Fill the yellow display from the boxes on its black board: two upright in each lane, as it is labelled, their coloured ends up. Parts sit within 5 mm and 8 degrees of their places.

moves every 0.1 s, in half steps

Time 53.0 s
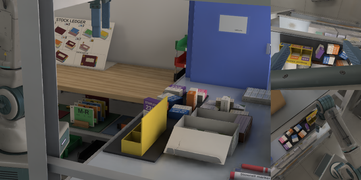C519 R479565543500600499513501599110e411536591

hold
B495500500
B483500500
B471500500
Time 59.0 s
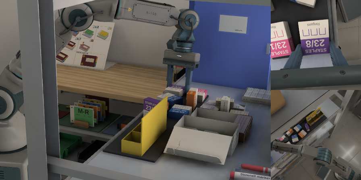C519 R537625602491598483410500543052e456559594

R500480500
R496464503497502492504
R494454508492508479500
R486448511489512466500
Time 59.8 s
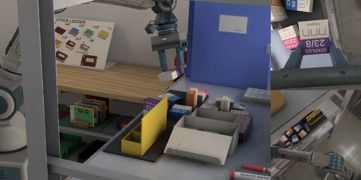C519 R533610603519595474422531555051e436545597

R474468448508522468500
R473470439512524470500
R472470432515526472500
R471470425515526472500
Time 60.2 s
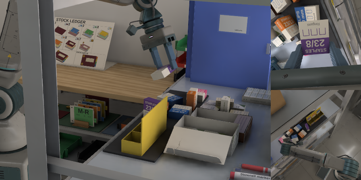C519 R528605593534591476438541567051e419539595

R470472422515526472500
R468472421515526472500
R468470421515526472500
R467470420513526473500
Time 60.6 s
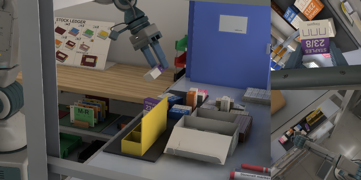C519 R521598575550584479463542583051e404536596

R466472422510528474500
R469474426508528473500
R468474427506528472500
R469478430505528471500
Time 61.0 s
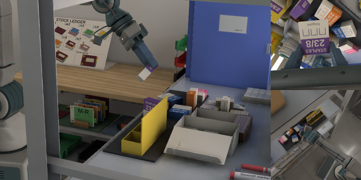C519 R514593559561575473488542590051e394536598

R471482434503530470500
R478488434501528470500
R484494435499526469500
R494502433500522467500
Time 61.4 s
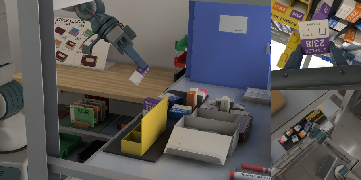C519 R509590546569561461515540590051e388536601

R505510432499516464500
R516520432500510462500
R523528436502506459500
R525530441504502458500
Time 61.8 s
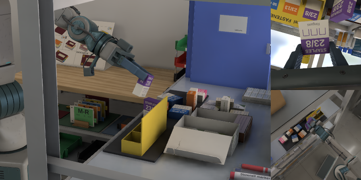C519 R511593533579542456532533589051e394536601

R524530443508500460500
R524530454511498463500
R521530470513496468500
R513526486510496478500
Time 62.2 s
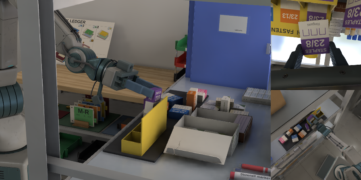C519 R516600523588523459538518591051e404537589

R505514494506498487500
R502504496503500495500
hold
hold
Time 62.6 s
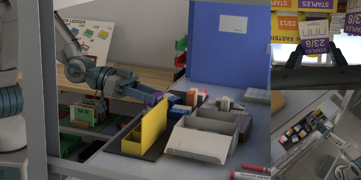C519 R517602523590519460538513592051e406537586

hold
R507504499500500500506
R512508497
R511514496
R505514498
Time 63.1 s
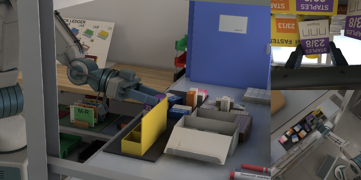C519 R519604522590519460538513592051e408538584

R502510505
R504506511
R502506510
R501510503503500499500
